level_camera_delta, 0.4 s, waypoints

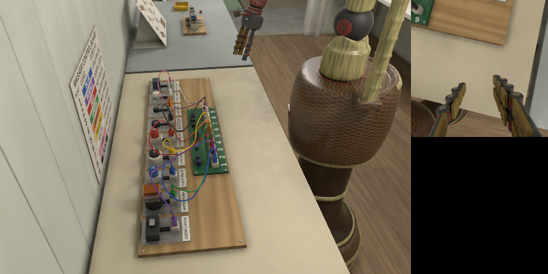R 154 654 1440, -25 96 -11, -36 1 93, 54. Base. Camera 807, -1 62 79, 100 1 0

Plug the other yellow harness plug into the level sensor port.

R501501503501500499500 B500500500
